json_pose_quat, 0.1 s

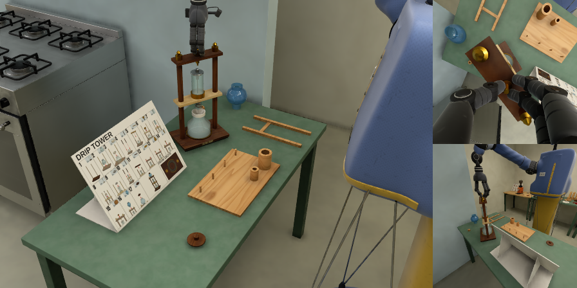R 852 -281 415, 0 1 -100, -36 93 1, 7, tips 0 -10 176, 15 23 178, -15 15 176. Base. Camera 11 1191 1136, 38 -73 -57, -89 -46 0
{"arm": {"position": [0.852, -0.281, 0.415], "rotation": [0.003, -0.185, 0.983, 0.006], "gripper": 0.007, "thumb": [0.000, -0.010, 0.176], "index": [0.015, 0.023, 0.178], "middle": [-0.015, 0.015, 0.176]}, "base": [0.000, 0.000, 0.000]}

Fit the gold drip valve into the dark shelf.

{"arm": {"position": [0.853, -0.281, 0.415], "gripper": 0.008, "thumb": [0.000, -0.012, 0.176], "middle": [-0.015, 0.017, 0.176]}}
